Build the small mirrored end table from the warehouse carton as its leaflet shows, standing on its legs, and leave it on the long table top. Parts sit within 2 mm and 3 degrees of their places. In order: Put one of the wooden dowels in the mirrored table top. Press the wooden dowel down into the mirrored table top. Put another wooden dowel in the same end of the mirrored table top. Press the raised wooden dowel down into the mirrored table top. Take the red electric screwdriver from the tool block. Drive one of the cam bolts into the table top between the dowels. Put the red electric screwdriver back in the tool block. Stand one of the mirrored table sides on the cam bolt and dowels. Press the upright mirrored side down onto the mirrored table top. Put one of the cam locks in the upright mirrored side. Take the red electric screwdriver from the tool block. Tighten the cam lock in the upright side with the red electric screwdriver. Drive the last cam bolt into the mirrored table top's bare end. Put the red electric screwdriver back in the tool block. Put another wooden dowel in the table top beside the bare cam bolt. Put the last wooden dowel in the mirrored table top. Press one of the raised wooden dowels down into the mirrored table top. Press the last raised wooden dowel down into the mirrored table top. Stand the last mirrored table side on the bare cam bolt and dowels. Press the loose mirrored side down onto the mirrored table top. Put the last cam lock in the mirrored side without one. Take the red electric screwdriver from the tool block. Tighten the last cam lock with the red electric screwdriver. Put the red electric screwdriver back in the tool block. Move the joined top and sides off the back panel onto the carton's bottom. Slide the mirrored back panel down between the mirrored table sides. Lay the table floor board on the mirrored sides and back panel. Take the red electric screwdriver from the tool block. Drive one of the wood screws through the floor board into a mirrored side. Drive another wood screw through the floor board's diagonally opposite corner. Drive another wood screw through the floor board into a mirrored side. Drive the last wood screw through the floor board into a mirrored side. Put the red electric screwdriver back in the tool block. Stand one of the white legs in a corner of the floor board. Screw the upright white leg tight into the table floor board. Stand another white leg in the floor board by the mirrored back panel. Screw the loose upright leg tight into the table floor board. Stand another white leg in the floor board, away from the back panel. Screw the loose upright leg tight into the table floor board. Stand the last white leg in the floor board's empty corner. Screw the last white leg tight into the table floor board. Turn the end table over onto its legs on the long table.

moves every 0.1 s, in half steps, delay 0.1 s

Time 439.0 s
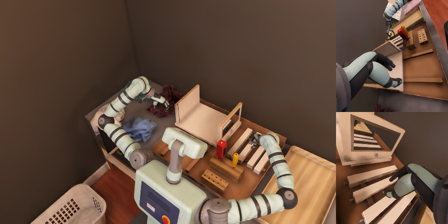C543 R591804492477597508516495599016t513519604i513559605m505536562e602776392 L464757528500600500400500509034t513484604i517438605m503437605e387754506

R508490457514468458500
R508490457515466456500
R511492456515466456500
R511492456516468459500
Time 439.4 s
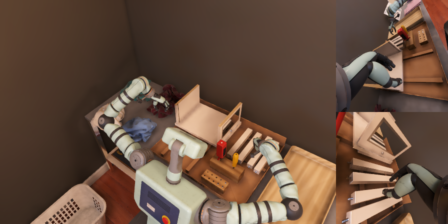C543 R594802483507598518487483598016t513519604i513559605m505536562e603776381 L464757528500600500400500509034t513484604i517438605m503437605e387754506

R509492455516468459500
R509494455515468456500
R511494456515468456500e489488441
R510494458514468458500e486484442
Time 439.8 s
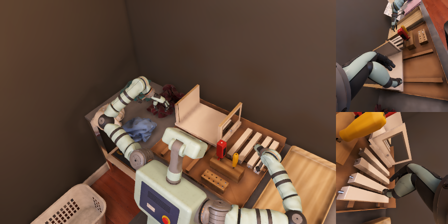C543 R597801474532588535457480588016t513519604i513559605m505536562e602776367 L464757528500600500400500509034t513484604i517438605m503437605e387754506

R509494460513468460500e484484443
R510496462514472462500
R508496470512478472500
R505496480507486481500
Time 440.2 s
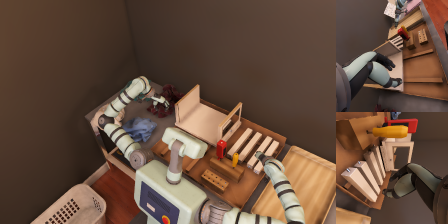C543 R600799466547570554433488574016t513519604i513559605m505536562e598771354 L464757528500600500400500509034t513484604i517438605m503437605e387754506

R503498490503494490500
hold
hold
R499496497
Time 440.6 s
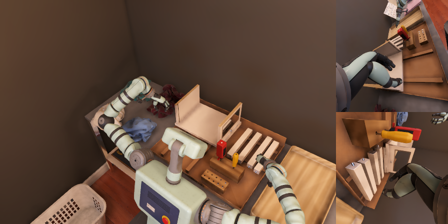C543 R601799464549564559428492569016t513519604i513559605m505536562e597769350 L464757528500600500400500509034t513484604i517438605m503437605e387754506

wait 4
R498498499
R499498502
hold
hold
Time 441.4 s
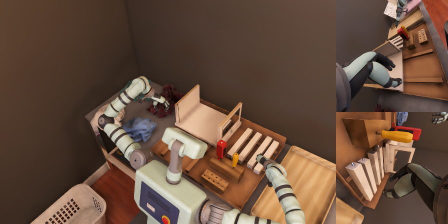C543 R601799464549564559428492569016t513519604i513559605m505536562e597770351 L464757528500600500400500509034t513484604i517438605m503437605e387754506

hold
R497492496 L497492496
R497480496e500498500 L496480496e499482497
R497464496501500498500e499490502 L496466496501500498500e494458490
R496452494e497482501 L495454493e490436484
